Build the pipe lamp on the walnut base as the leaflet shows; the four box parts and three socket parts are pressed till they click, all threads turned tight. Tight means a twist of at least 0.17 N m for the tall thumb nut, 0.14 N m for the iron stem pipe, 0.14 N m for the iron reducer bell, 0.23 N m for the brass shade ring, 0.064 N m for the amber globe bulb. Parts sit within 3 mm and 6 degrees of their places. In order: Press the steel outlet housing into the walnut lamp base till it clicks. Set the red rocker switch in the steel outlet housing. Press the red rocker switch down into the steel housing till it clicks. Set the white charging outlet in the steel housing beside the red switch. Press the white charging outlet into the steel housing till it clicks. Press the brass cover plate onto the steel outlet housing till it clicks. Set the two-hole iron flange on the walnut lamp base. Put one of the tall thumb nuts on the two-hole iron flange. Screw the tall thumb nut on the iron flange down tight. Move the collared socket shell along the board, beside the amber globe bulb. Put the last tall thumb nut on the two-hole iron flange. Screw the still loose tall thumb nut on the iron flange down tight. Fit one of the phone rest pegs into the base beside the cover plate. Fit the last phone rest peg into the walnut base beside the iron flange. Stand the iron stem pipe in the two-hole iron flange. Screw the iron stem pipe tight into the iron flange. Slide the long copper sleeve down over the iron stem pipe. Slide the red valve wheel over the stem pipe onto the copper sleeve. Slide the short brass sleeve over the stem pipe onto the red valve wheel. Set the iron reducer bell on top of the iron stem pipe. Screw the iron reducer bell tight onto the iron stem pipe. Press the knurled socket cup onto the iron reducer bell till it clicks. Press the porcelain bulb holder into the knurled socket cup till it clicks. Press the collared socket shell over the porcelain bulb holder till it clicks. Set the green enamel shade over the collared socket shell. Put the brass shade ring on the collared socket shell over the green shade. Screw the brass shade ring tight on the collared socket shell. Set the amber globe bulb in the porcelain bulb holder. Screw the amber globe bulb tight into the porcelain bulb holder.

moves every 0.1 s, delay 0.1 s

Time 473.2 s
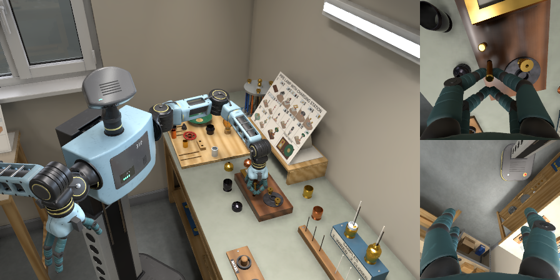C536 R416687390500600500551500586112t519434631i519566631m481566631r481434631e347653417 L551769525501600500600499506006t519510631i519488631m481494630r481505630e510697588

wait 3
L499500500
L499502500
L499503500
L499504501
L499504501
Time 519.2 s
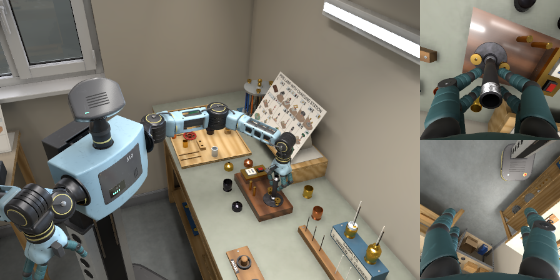C536 R411687373500600500550500586112t519434631i519566631m481566631r481434631e342653399 L575762526500600500441500580025t519521631i519480631m481480631r481521631e508699563

hold
L499499500500501500500t500495500i500506500m500505500r500495500
L499499500500503500500
L499499499500508500500t500495500i500506500
L500499498500514500500t500499500i500505500m500505500r500495500
L501499496500527500500t500498499i500502499m500502500r500498500
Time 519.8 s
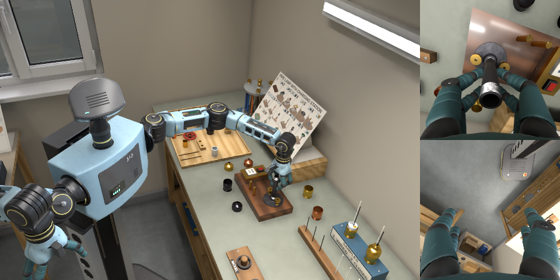C536 R411687373500600500550500586112t519434631i519566631m481566631r481434631e342653399 L575762526500600500445500583017t519517632i519483632m481484631r481516631e508699562

L501499494500540500500t500493497i500511496m500508497r500492497e503497493
L501499492500554500500t500487495i500518492m500515493r500485493
L500499490500563499500t500483493i500524488m500520490r500480490
L498499489500569499500m500515492r500485492
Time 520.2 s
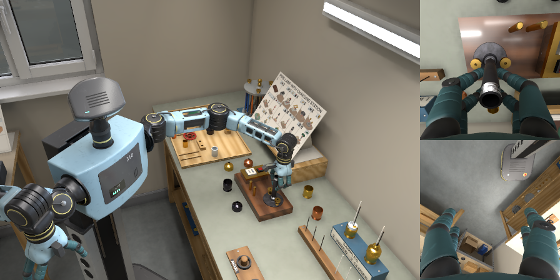C536 R411687373500600500550500586112t519434631i519566631m481566631r481434631e342653399 L576762524499600500488500599015t519516631i519485631m481494628r481507628e509699560

L495499489500572500500i500524488m500512494r500488494
L493499490500573500500
L491499491500573500500
L490499493500572500500
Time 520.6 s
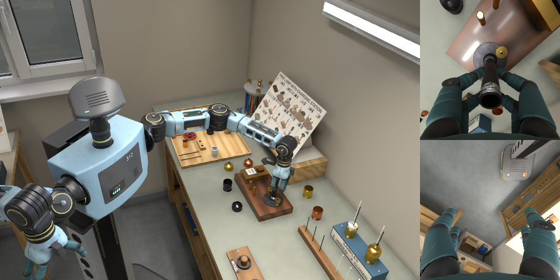C536 R411687373500600500550500586112t519434631i519566631m481566631r481434631e342653399 L575762521500600500564500576014t519515631i519485631m481495627r481506627e509699560

L488499495500572500500
L487499497500573500500
L487499500500573500500
L488499502500573500500e495496510
